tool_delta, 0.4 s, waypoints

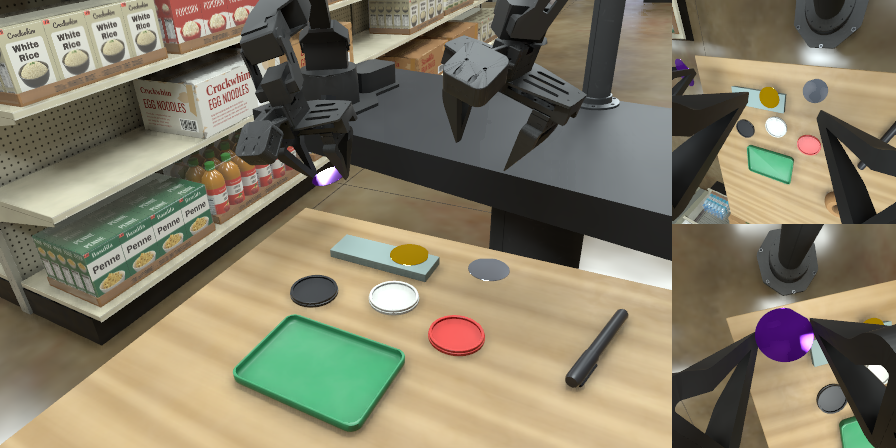R -39 330 729, 30 94 15, 85 -19 -49, 50. L 150 257 607, -22 95 23, 70 32 -64, 66. Camera 415, -4 49 87, 100 8 0

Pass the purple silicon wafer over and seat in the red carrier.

R491528495482508543499 L488485510520497497500
